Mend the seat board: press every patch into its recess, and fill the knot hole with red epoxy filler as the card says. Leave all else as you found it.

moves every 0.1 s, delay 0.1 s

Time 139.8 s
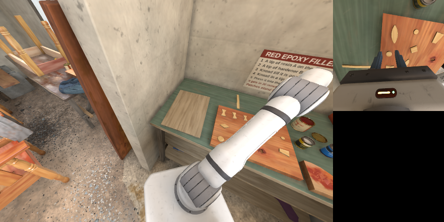C547 R672623363500600500478500402036e594552314

B494501599
B493500609
B494501614
R499500500 B495503614
R498499503500499500500 B494501612
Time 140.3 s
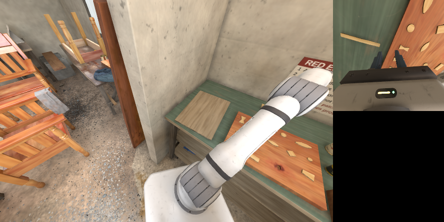C547 R671623364500600500478500402036e593552315

R502501499 B495502608
B497504596
R498499501 B497502585
R504501497 B497503572
B500505552
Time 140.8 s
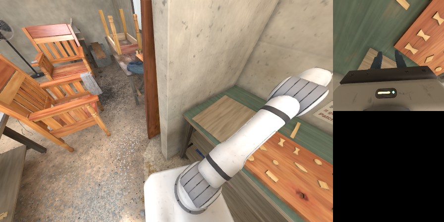C547 R671623364500600500479500402036e593552315

R499499500 B499504537
B496504523
R501500499500501500500 B489505514
R501499497 B482505512
B474504511
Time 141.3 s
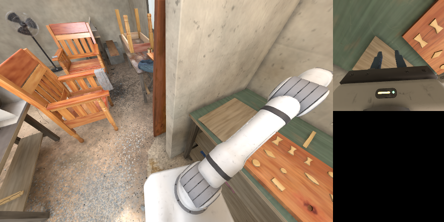C547 R672623363500600499478499402036e594552314

B466504511
R500499499 B460503512
B454503513
B449502513
B445502513
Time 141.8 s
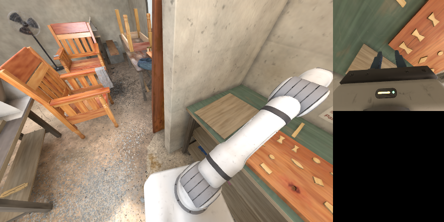C547 R672623363500600500478500402036e594552314

B442501513
B441501513
B442500513
B444500513
B446499513
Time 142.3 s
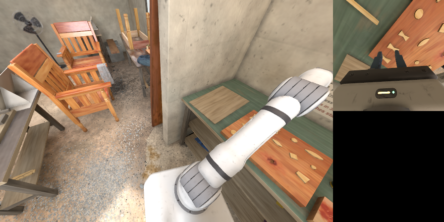C547 R672623363500600500478500402036e594552314

B450499513
B455498513
B462498513
B469498512
B476497510
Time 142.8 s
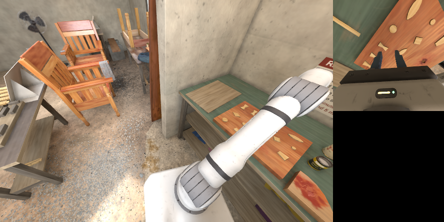C547 R672622363500600500478500402036e594552315

B484497508
hold
B498497500
B498497491
B498497479
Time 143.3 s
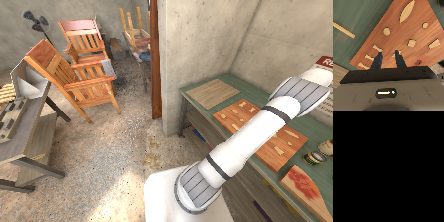C547 R672623363500600500478500402036e594552314

R501499499 B497497462
R501500499 B496497447
R501500498 B495497435
B495496423
R501500500 B495496412
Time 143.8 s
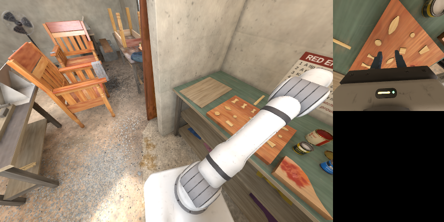C547 R672622363500600500478500402036e594552314

R501500499 B494496402
B493495395
R500500500 B493495388
R501501499 B493494382
B493494378
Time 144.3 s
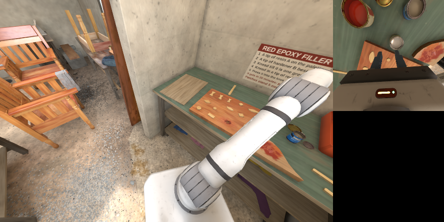C547 R673623363500600500478500402036e594552314

B493494378
B492494378
R500498498 B494492377
B497491383
B496494391
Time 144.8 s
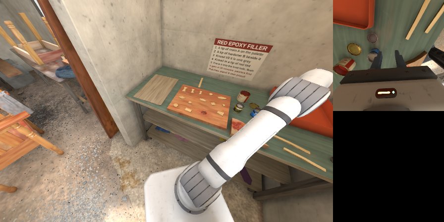C547 R673622363500600500478500402036e595552315

B495494399
R500498498 B500490411
R501506506 B498494429
B495496442
B496494450
